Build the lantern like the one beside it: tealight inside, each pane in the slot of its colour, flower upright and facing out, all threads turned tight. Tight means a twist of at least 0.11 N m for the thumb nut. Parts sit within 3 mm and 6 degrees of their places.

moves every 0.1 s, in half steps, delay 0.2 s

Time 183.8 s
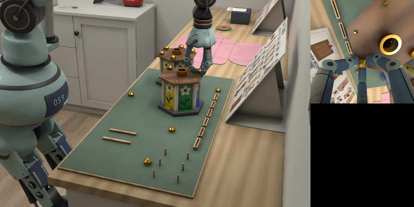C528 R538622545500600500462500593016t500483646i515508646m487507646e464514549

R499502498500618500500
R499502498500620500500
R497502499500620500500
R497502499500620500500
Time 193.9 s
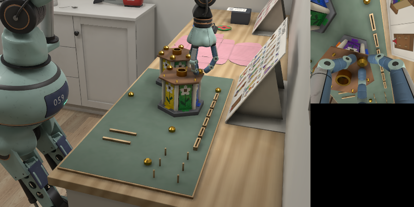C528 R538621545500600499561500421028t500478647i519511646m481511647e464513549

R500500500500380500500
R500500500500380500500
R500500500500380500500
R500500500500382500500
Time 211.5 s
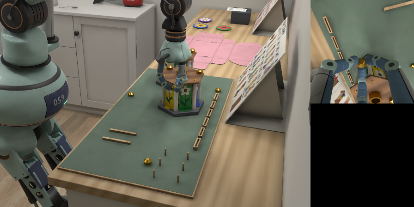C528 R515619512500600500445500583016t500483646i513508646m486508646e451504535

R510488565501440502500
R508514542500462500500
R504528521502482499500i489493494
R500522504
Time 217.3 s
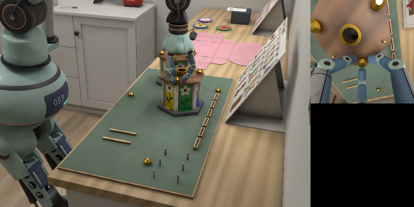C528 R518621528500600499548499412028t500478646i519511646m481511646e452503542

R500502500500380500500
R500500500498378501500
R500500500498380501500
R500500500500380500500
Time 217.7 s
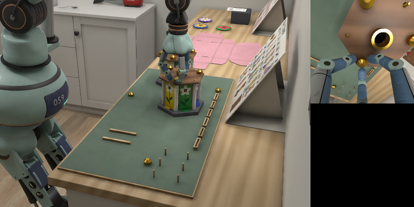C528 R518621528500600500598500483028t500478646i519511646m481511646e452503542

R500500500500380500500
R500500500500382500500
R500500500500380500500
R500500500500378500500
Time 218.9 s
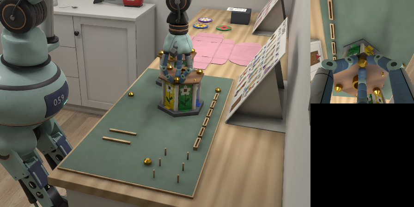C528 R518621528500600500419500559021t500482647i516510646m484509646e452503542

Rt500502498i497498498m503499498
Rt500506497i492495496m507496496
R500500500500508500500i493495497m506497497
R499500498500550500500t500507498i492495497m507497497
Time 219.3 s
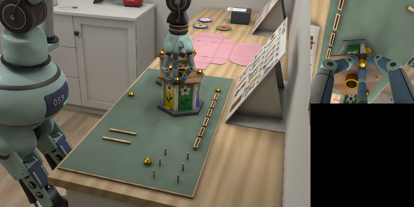C528 R518621528500600500409500541019t500483646i515509646m485508646e452503542

R500500500500594500500t500507497i492495496m508496496
R500502500500614500500i491495496m509495496
R500502500500620500500t500508497i490494495m510494495
R499500498500622500500t500509496i488494494m510493494
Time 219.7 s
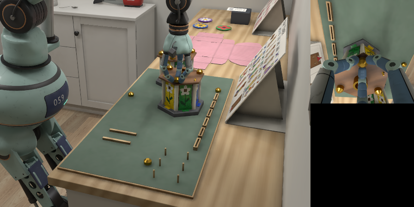C528 R518621528500600500437500577017t500484646i515508646m486509646e452503542

R499500498500622500500m511493494
R500500500500622500500
R500500500500620500500
R500500500500620500500
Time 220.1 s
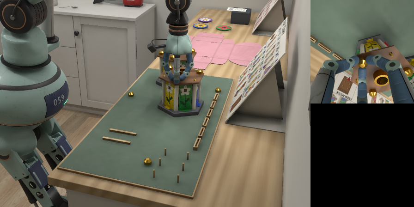C528 R518621528500600500522500598017t500484646i514509646m486508646e452503542

R500500500500620500500
R500500500500620500500
R500500500500620500500
R500500500500620500500
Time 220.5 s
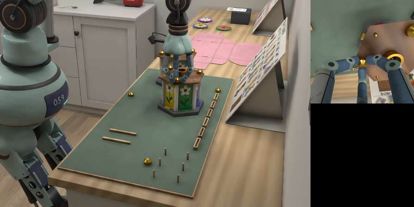C528 R518621528500600500590500544017t500484646i514509646m486508646e452503542

R500500500500620500500
R500500500500618500500
R500500500500620500500
R500500500500620500500
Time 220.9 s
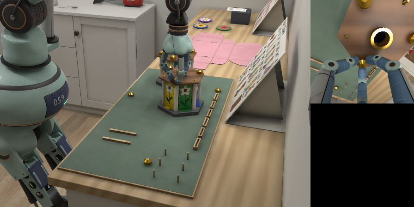C528 R518621528500600500591500458017t500484646i514508646m486508646e452503542

R500500500500620500500
R500500500500620500500
R500500500500620500500
R500500500500622500500
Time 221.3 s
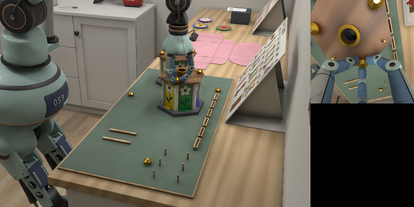C528 R518622528500600500524500403017t500484646i514508646m486508646e452503542

R500500500500622500500i487495494
R500500500500620500500
R499500498500618500500t500506497i490496495m508495495
R499498498500618500500t500502499i497498499m503498499
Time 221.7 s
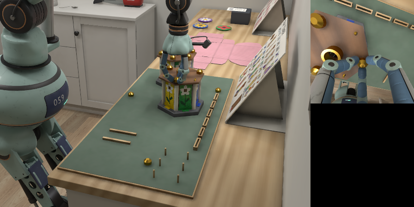C528 R518622528500600500438500421017t500484646i514509646m486508646e452503542

R500496500500614500500t500499500i501500500m499501500
R500496500500572500500t500497500i503502500m498502500
R500498500t500497500i503502500m497502500
hold
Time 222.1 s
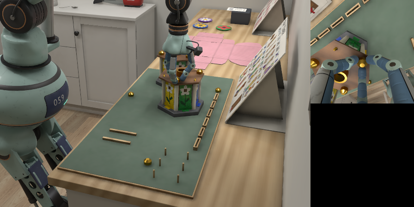C528 R518621528500600500400500492020t500482647i516509647m484509646e452503542

Rt500498500
R500500500500492500500i501501500
R500500500500450500500t500499500m499500500
R500498500500406500500t500499500
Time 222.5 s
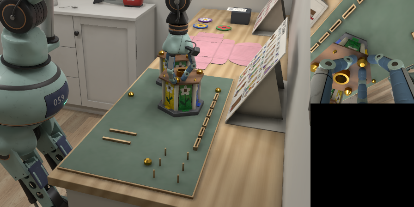C528 R518621528500600500400500496026t500479647i518511647m482511646e452503542

R500498500500384500500i501500500
R500500500500380500500
R500502500500382500500
R500500500500380500500
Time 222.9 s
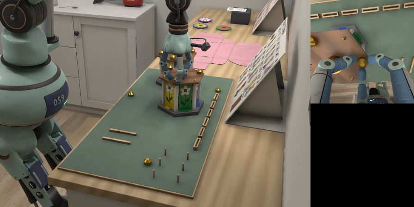C528 R518621528500600500425500434027t500478647i519511647m481511646e452503542

R500500500500378500500
R500500500500378500500
R500502500500382500500
R500500500500382500500
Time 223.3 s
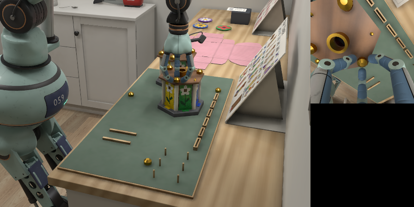C528 R518621528500600500506500400028t500478647i519511647m481511646e452503542

R500500500500380500500
R500500500500380500500
R500500500500380500500
R500500500500382500500
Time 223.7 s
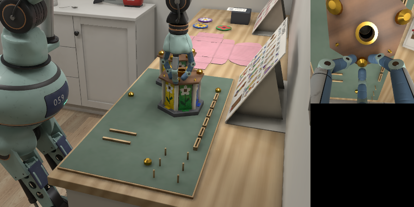C528 R518621528500600500581500442028t500478647i519511647m481511646e452503542

R500500500500380500500
R500500500500380500500
R500500500500382500500
R500502500500378500500
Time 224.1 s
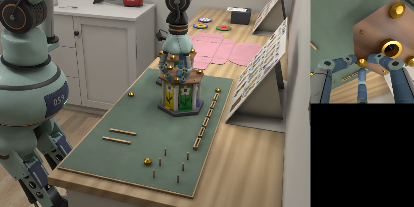C528 R518621528500600500597500526028t500478647i519511647m481511646e452503542

R500502500500380500500
R500500500500380500500
R500500500500380500500
R500500500500380500500
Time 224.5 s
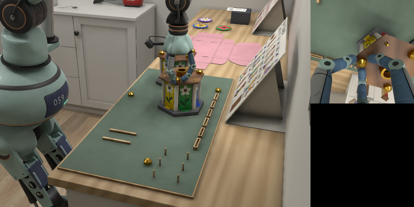C528 R518621528500600500540500592028t500478647i519511647m481511646e452503542

R500500500500382500500
R500500500499382498500t500505500i496498500m504498500
R500500500499380498500
R500500500500388500500t500505500i496497500m504498500
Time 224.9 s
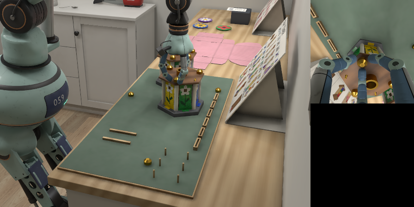C528 R518621528500600500453500588027t500478647i519511647m481511646e452503542

R500500500500430500500t500501500i495497500m504498500
Ri495497500m501500500
R500500500500496500500t500504498i496498498m505498498
Rt500509496i492495495m509495495
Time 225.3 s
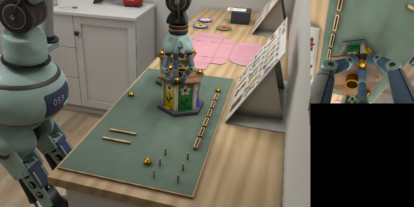C528 R518621528500600500409500542019t500482647i515509647m484509647e452503542

R500502500500508500500
R500500500500550500500i492495495m509495495
R500500500500594500500
R500500500500616500500i491495495m509494495
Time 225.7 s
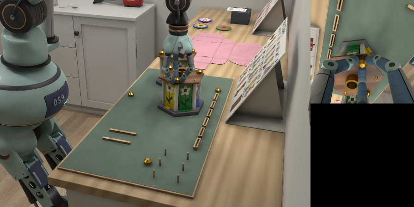C528 R518622528500600500412500548017t500484646i514508647m485508646e452503542

R500500500500622500500t500508496i489494494m510493494
R500500500500622500500t500509496i488494494m511492494
R500500500500620500500
R500498500500620500500
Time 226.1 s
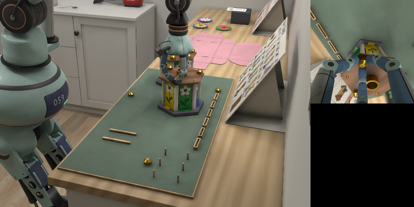C528 R518622528500600500479500598017t500484646i515508646m486509646e452503542

R500498500500620500500
R501500502502620499500
R501500502502618499500
R500498500500620500500
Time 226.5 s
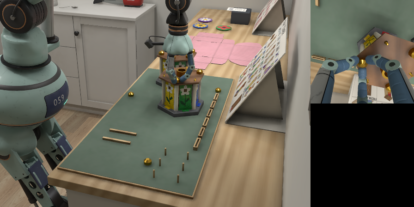C528 R518622528500600499563501578016t500484646i514508646m486509646e452503542

R500500500500620500500
R500500500502618499500
R500498500502620499500
R500498500500622500500
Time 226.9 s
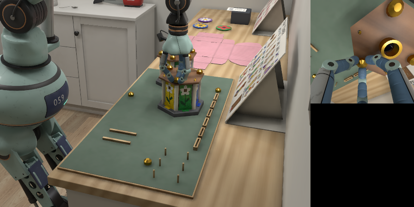C528 R518622528500600499600500500016t500484646i514507646m486508646e452503542

R500500500500622500500
R500500500500618500500i487495494m510491494
R500498500500620500500
R500500500500618500500
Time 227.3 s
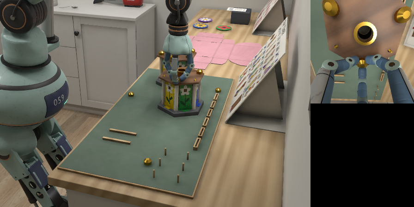C528 R518622528500600499562500422016t500484646i514507646m486508646e452503542

R500500500500620500500
R500498500500618500500
R500500500500620500500
R500500500500620500500
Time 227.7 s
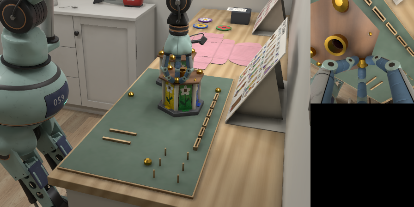C528 R518622528499600500478500402016t500484646i514508646m485508646e453503542

R500498500500620500500t500507497i491496495m509494495
R498496501500618500500t500502499i497498499m503498499
R498496501500612500500t500499500i501500500m499500500
R500496500498570501500t500497500i502502500m497501500
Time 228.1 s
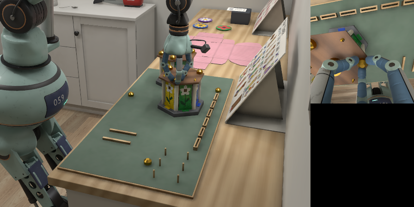C528 R518622528500600500410500456017t500484646i514508646m485508646e453503542

Rt500496500i502502500m496502500
R500500500500504500500
Rt500499500i502501500
Rt500499500
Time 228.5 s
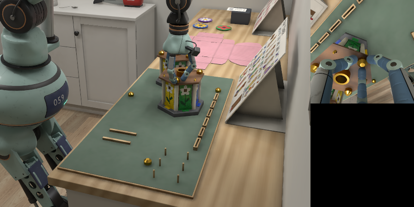C528 R518621528499600500400499497024t500480646i517510647m482510647e452503542

R500500500500492500500
R500498500500452500500
R500498500500408500500
R500500500500390500500i501500500
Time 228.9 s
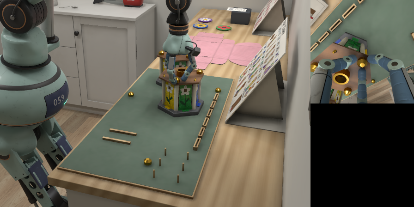C528 R518621528499600500400499490027t500478646i518511647m481511647e452503542

R500502500500386500500
R500500500500386500500
R500500500500384500500
R500500500500384500500
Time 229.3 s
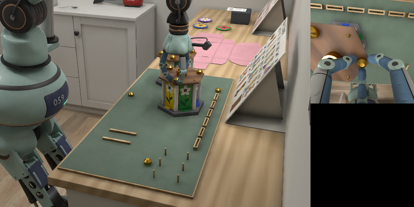C528 R518621528499600500439499421027t500478646i519511647m481511647e452503542

R500502500500386500500
R500500500500386500500
R500500500500384500500
R500500500500386500500
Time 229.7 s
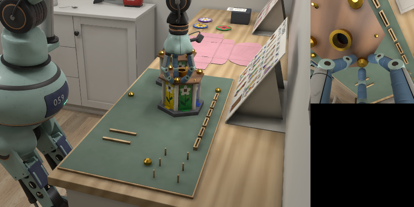C528 R518621528499600499520499402028t500478646i519511647m481511647e452503542

R500500500500386500500
R500500500500384500500
R500500500500386500500
R500500500500386500500
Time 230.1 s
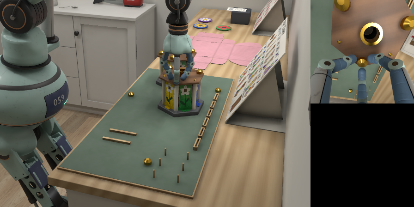C528 R518621528500600499587500451028t500478646i519511647m481511647e452503542

R500502500500384500500t500505500i495497500m505498500
R500502500500382500500
R500500500500392500500t500505500i495497500m505497500
R500500500500434500500i494497500m505497500
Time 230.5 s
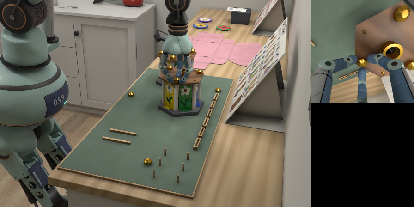C528 R518622528500600500594500535023t500481647i517509647m483510647e452503542

R500500500498476501500t500503499i496497498m504498498
R500500500498496501500t500506497i491494495m509496495
Rt500510495i488491492m513493492
hold
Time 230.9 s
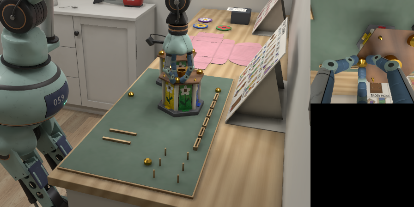C528 R518622528500600500572500569018t500483647i514509648m485508647e452503542

R500498500500508500500
R502500499500544500500m512494493
R502500499500582500500
R499500498500598500500
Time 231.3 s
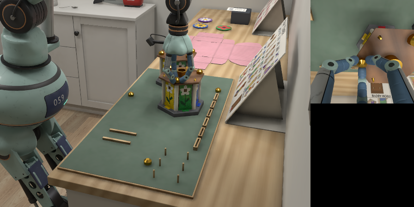C528 R518622528500600500576500564016t500483646i514508647m486508646e452503542

R499500498500602500500
R500500500500602500500i487494493m509493494
R500500500500604500500
R500500500500604500500i487496494m508492495
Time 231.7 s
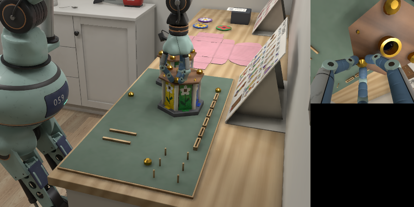C528 R518622528500600500600500497016t500483646i515506646m488509646e452503542

R500500500500604500500
R500500500500604500500
R500500500500604500500
R500500500500602500500
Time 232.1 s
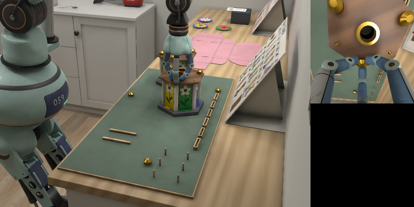C528 R518622528500600500569500428016t500483646i514507646m486508646e453503542

R500500500500598500500
R500500500500560500500
R500500500498522501500
hold
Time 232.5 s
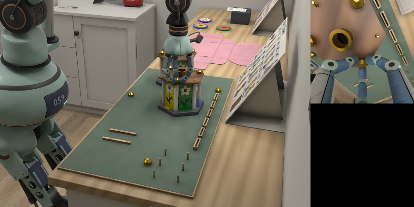C528 R518622528500600500505500400016t500483646i514507646m486508646e452503542

R502500499500500500500
hold
R500500500500506500500t500512494i486492492m512490493
R500500500500542500500t500516492i480489488m517487489
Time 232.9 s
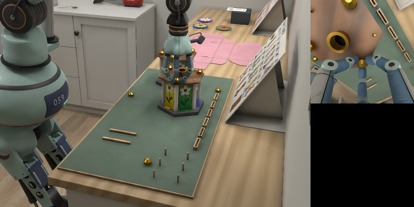C528 R518622528500600500501500400016t500483646i514507646m486508646e453503542

R500502500500576500500t500517491i479489487m518486488
R500502500500572500500
R500502500500552500500
R502502499500544500500
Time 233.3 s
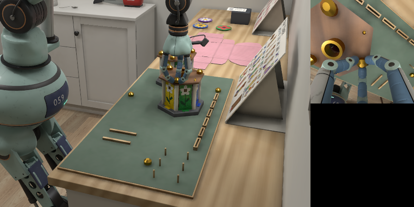C528 R518622528500600500461500408015t500484646i514507646m487508646e453503542

R502502499500542500500
R500502500500542500500
R500502500500542500500i478492487m516484488
R500502500500540500500
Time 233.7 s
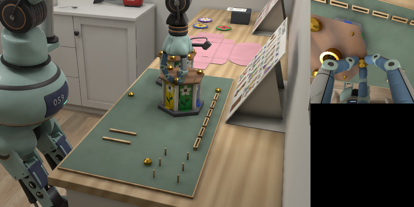C528 R518622528500600500437500422015t500484646i515505646m488509646e452503542

R502502499501542502500i477494487m515483488
R502502499501542502500
R500502500500542500500m514482488
R500502500500542500500
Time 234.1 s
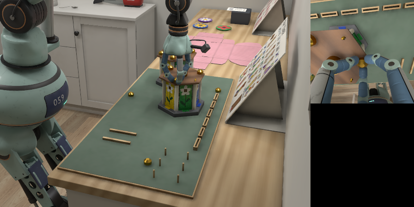C528 R518622528500600500417500445015t500484646i515505646m488510646e453503542

R500502500500542500500
R502502499500542500500i475496487m513481488
R502502499500538500500
R500502500500524500500
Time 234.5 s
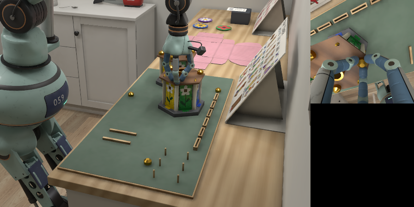C528 R518622528500600500404500473015t500484646i516504646m488509646e452503542

Rt501516491i475497487m516485488
hold
Rt501516491i474498487m516484488
R500500500t501512494i482495491m513489492
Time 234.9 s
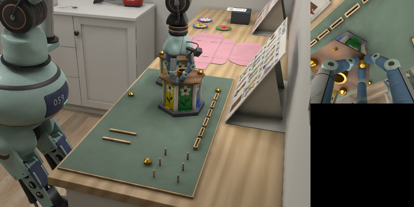C528 R518622528500600500401500487015t500485646i515504646m486507646e452503542

R500498500t500504499i493499498m504496498
R500494500t500499500i501500500m499500500
Rt500497500i502501500m497501500
R500492500t500497499i502502499m497501499
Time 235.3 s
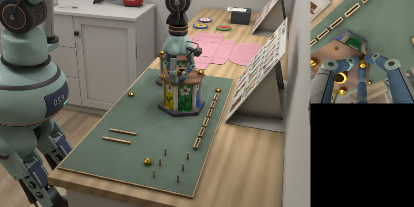C528 R518622528500600500401500487017t500484646i516504646m485508646e452503542

R500474500
R504454502500494500500t500497500i503503500m497502500
R514438515500468500500t500496501i503504501
R528436530499442503500i502504501m498502501
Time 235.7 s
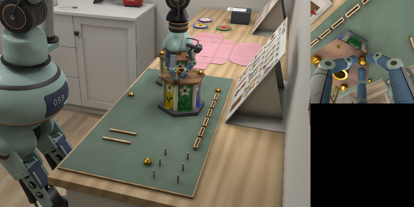C528 R518618528500600500401500486023t500481645i519506646m482509646e451502542

R537454540498426501500i501504501
R542482544500418500500t500499500m499501500
R545500545501414502500t500499500m499501500
R545508545501412502500i500501500
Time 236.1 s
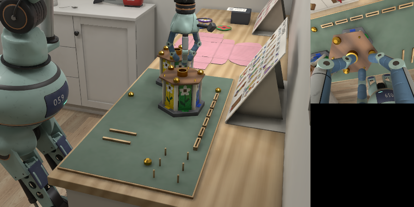C528 R524607535500600499416499445030t500477646i521511647m480511647e449500545

R543516546502412499500
R543518546502412499500
R544518543502414499500
R544520543502414499500
